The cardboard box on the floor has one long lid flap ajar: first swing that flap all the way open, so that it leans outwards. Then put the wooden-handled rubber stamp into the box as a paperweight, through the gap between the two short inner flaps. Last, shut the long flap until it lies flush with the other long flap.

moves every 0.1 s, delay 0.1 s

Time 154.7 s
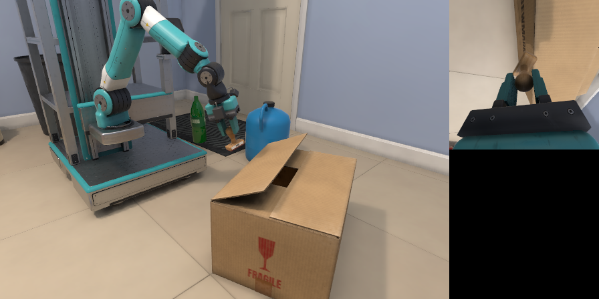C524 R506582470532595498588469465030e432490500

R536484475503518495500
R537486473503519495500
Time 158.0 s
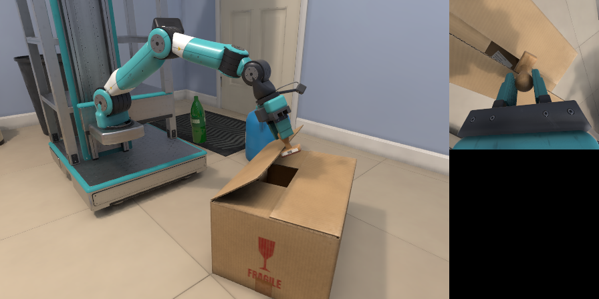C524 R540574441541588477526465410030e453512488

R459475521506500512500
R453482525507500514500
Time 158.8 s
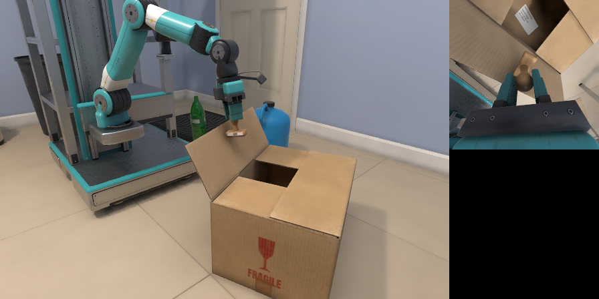C524 R504569460514599492533488406030e433491499

R481520510502500504500
R488514506
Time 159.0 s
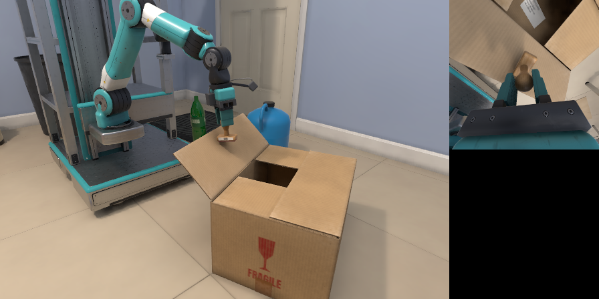C524 R498574464511599494533490406030e431490500

R494508503
hold
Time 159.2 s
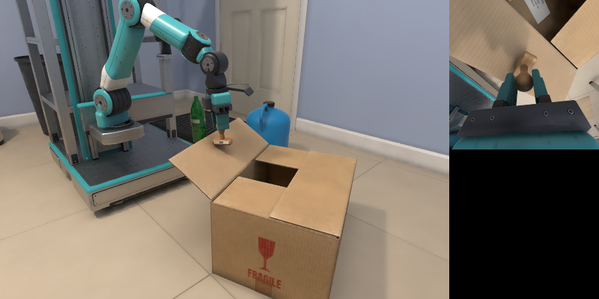C524 R495577465510599495533492406030e431490500

R500500500
hold
R503500499
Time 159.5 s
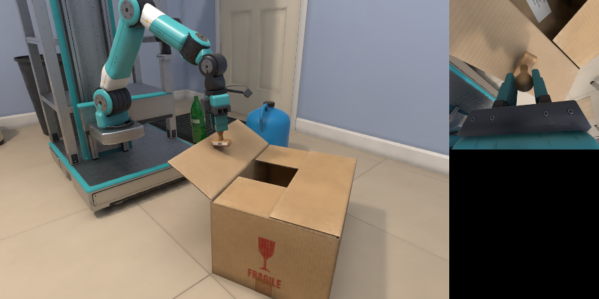C524 R495578465509599495533492406030e431490500

R515499494
R528499488
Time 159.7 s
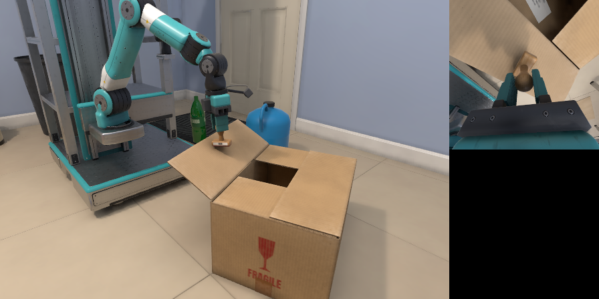C524 R496578465509599495533492406030e431490500

R538502483500500499500
R544507482499500498500
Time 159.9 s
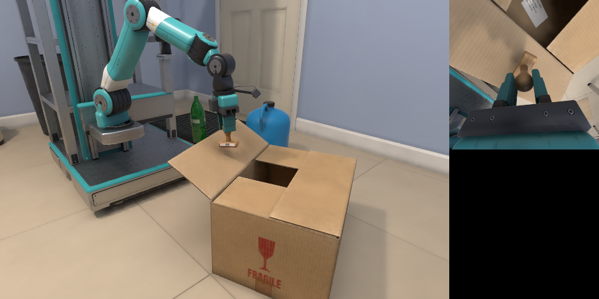C524 R503578462509599495533492406030e435493498

R544515482
R541519484499499498500
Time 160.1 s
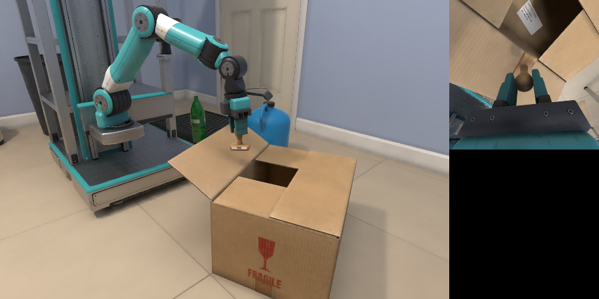C524 R512580458510599494533491406030e442498495

R533518487
R524513491
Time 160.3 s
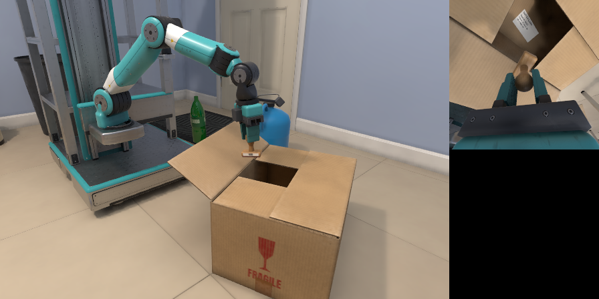C524 R520584454511599494534491406030e449506492

R516510494
R511507496499500499500
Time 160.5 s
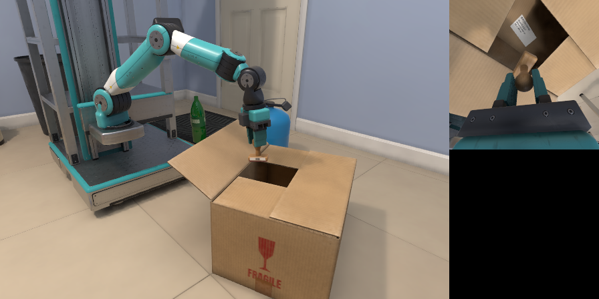C524 R525586452512599494534490406030e453511490

R506504497
R504502498
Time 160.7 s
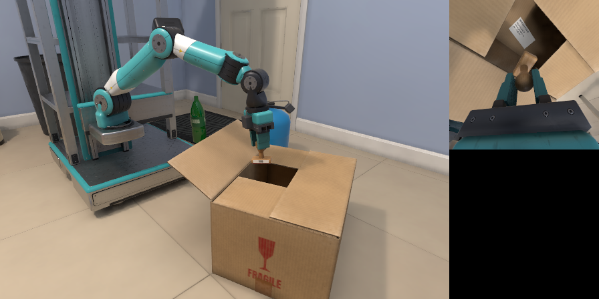C524 R527588452512599493534489407030e455513489

R502501499
hold
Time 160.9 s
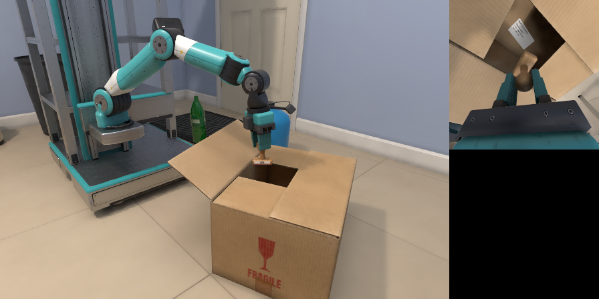C524 R527588451512599493534489407030e455514489

hold
R501515499
R503532499
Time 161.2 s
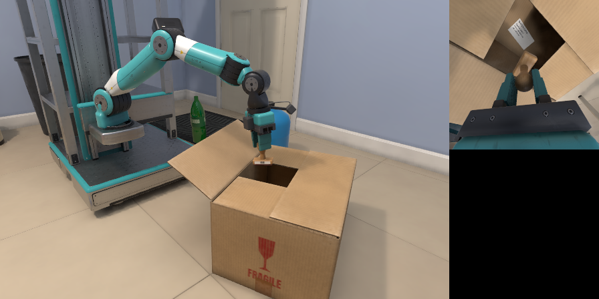C524 R527588451512599493534489407030e455514489

R504544498
R504545498
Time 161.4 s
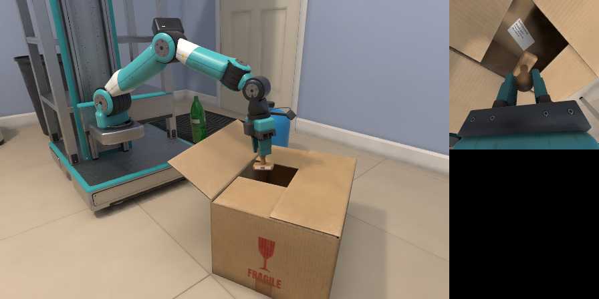C524 R528595451512599493534489407030e457518488

R503547498
R504544498
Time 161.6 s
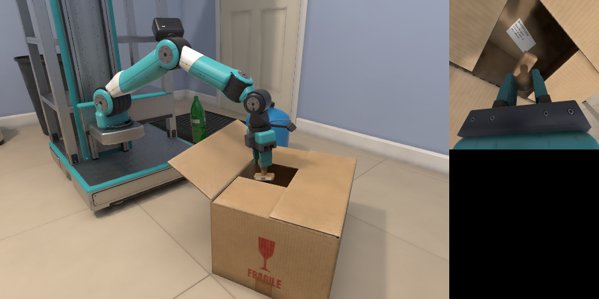C524 R529605450512599493534489407030e460522486

R504540498
R503535498
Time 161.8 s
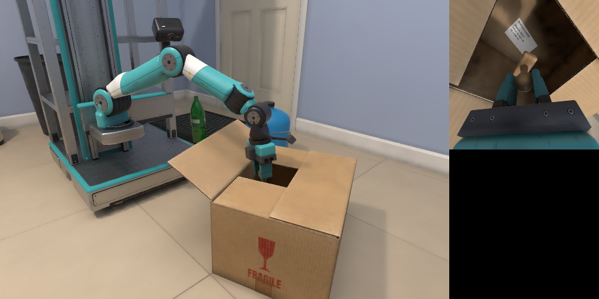C524 R530614450512599493534490407030e462528485

R502533499
R502531499
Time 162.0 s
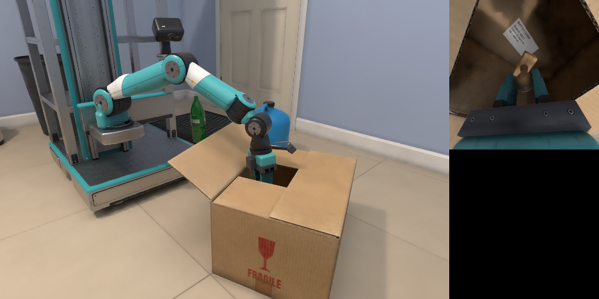C524 R530622450512599493534489407030e464533484

R503530499
R503531499
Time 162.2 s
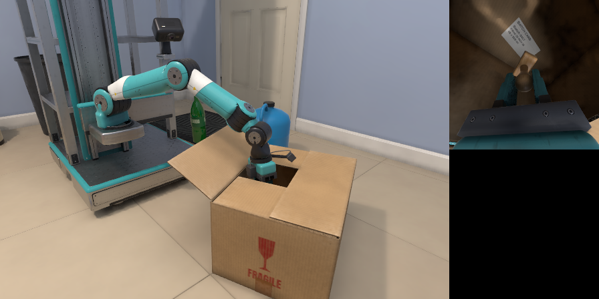C524 R531629449512599493534489407030e466538483

R503530499
R503530498
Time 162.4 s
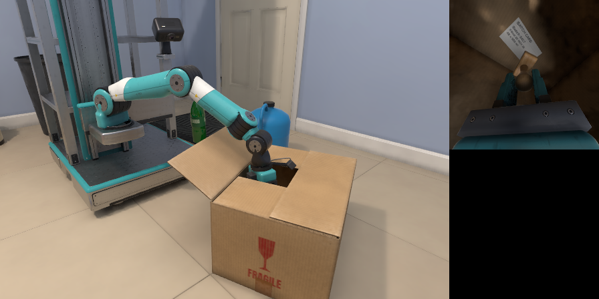C524 R531635449512599493534489407030e467543483

R503529498
R504528497
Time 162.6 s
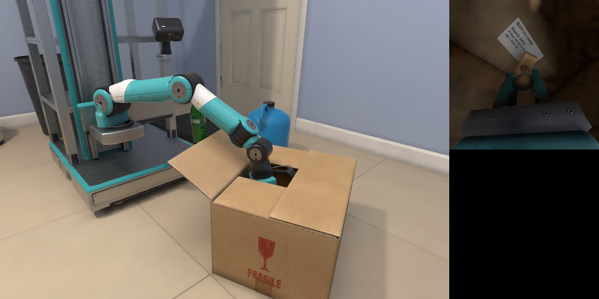C524 R532642449512599493534489407030e468549482

R506526497
R506522497
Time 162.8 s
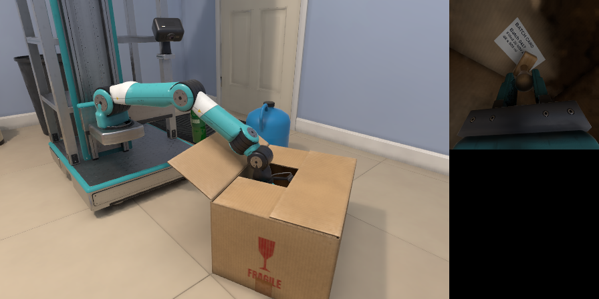C524 R533648448512599493534489407030e469555481

R504517498
R501513499
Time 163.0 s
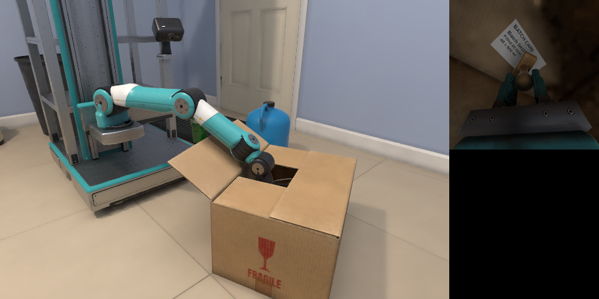C524 R534653447512599493534489407030e470561481

R500506500
R500502500
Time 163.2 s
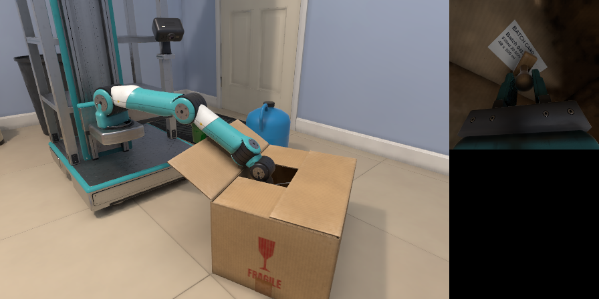C524 R534656447512599493534489407030e470565481

hold
hold
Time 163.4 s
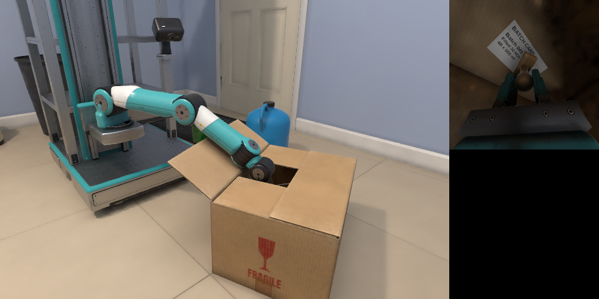C524 R535657447512599493534489407030e470565481

R500500500500500500522
hold
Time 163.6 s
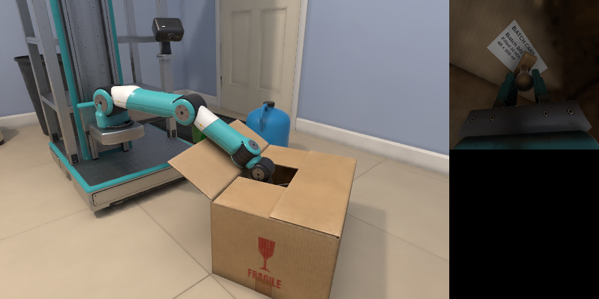C524 R534657447512599493534489407030e470565481

hold
hold
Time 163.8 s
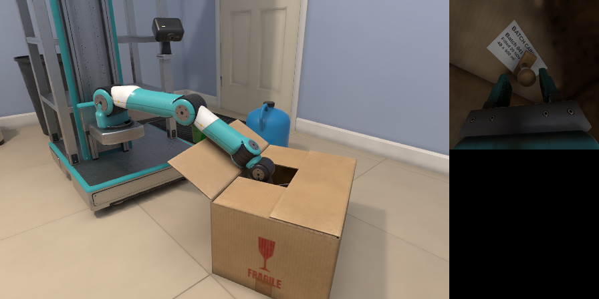C524 R535657447512599493534489407052e470565481

R500498500
R498487501
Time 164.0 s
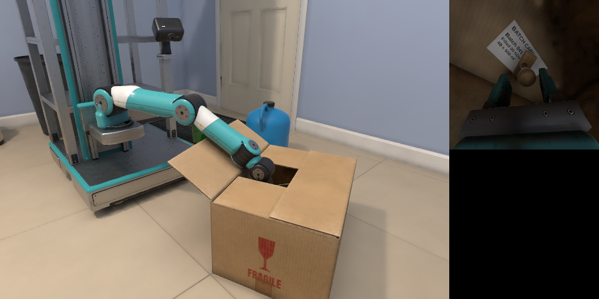C524 R535657447512599493534489407052e470565481

R496475502
R494467503
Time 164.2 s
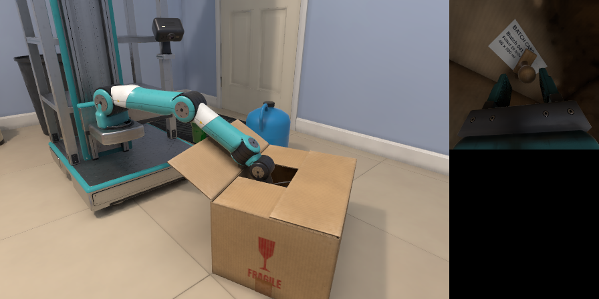C524 R534653447512599493534489407052e470563481

R493467504
R495466503
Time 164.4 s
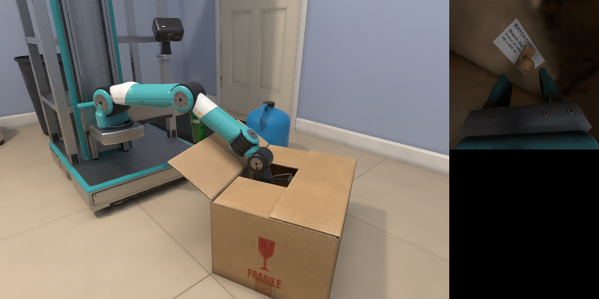C524 R532646448513599493534489407052e469555481

R497466502
R497465502
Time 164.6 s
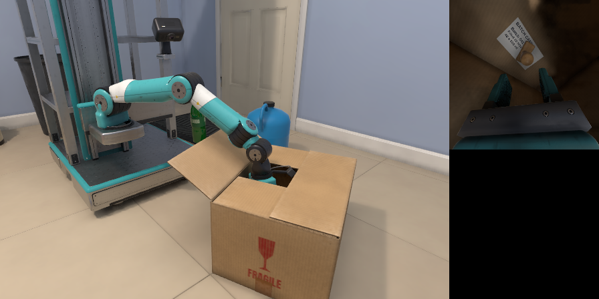C524 R532639449513599493534489407052e468547482

R497465502
R497464501
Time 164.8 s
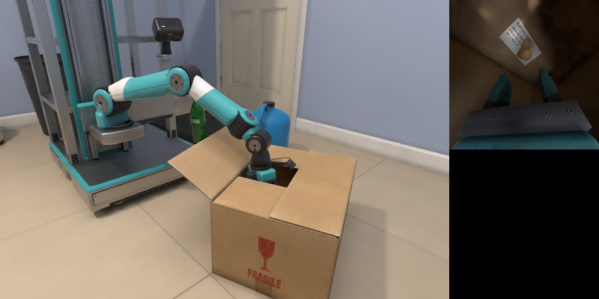C524 R531631449513599493534489407052e467541483

R497463501
R497457502
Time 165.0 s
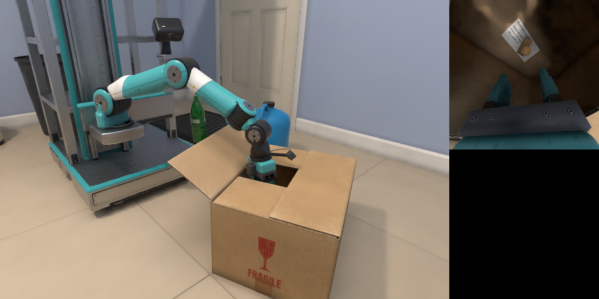C524 R530624449513599493534489407052e465536484

R496454502
R497460502
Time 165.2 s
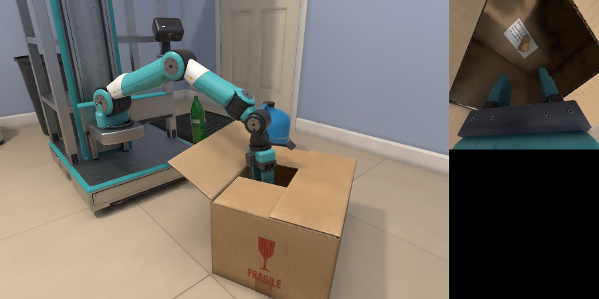C524 R530614450513599493534489407052e463530485

R497473501
R499486501
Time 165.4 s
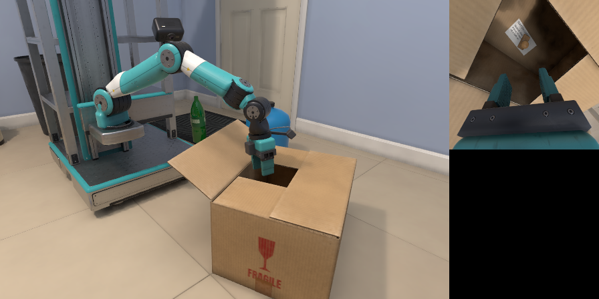C524 R529607450512599493534489407052e461524486

R500495500
hold
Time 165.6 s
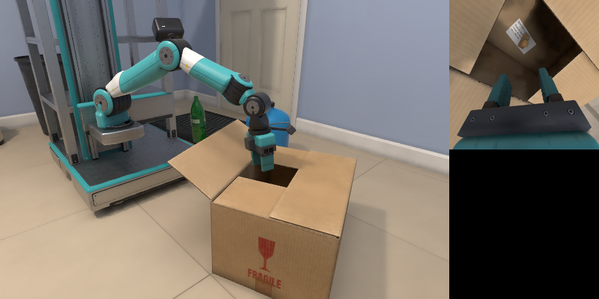C524 R529604450512599493534489407052e460522486

hold
R501484502499495499506
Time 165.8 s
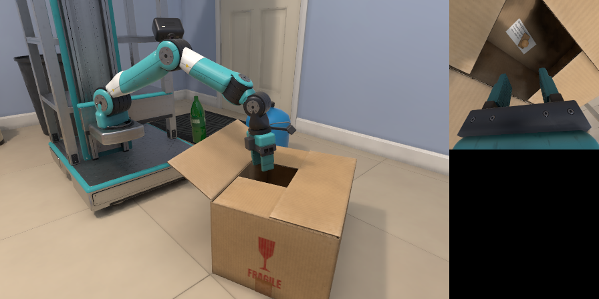C524 R529604450512599493534489407052e460522487

R501466505497488499514
R497455509495484499500
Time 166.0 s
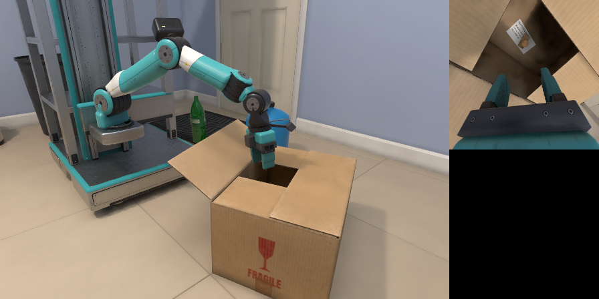C524 R529600451514599493539488409066e459521487

R488456514495483499508
R475464518495482498500
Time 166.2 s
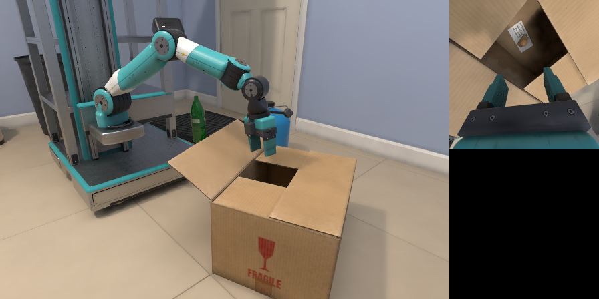C524 R528590453515598490550484415074e456515490

R465476521495482498508
R458487523495482499500
